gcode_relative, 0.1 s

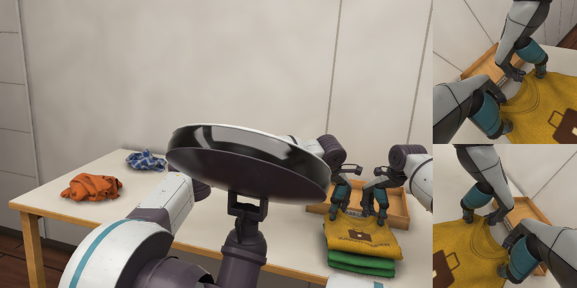R 943 -202 877, -14 -11 -98, 80 58 -18, 34, tips 21 31 153, 30 85 155, 6 84 154. L 918 -78 876, -16 5 -99, -96 23 17, 33, tips 22 -31 154, 30 -85 155, 6 -83 154. Base. Camera -352 -177 1487, 88 38 -30, 40 -91 3

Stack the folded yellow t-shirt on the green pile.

T1 G91 G1 X4.0 Y1.0 Z0.6 A0.7 B-0.7 C-0.2 S30.9
T1 M100 (index) 0.0 -1.3 -0.2
T2 G91 G1 X4.1 Y0.9 Z0.2 A-0.1 B-1.1 C0.2 S30.1
